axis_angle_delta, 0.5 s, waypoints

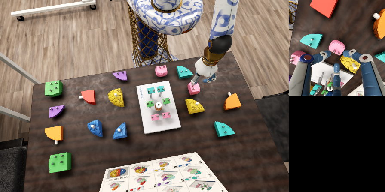R 480 -38 862, 0 0 -100, 96 -27 0, 38, tips 0 -27 146, 24 13 146, -23 13 147. Base. Camera 718 -415 1566, -36 14 -92, 43 90 -3

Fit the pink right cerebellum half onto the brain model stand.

position: 0.0 0.0 -0.8; rotation: 0.85 -0.40 0.35 0.1; gripper: 6.1; thumb: 0.0 -1.4 0.0; index: 1.2 0.7 0.0; middle: -1.2 0.7 0.0
base: 0.0 0.0 0.0
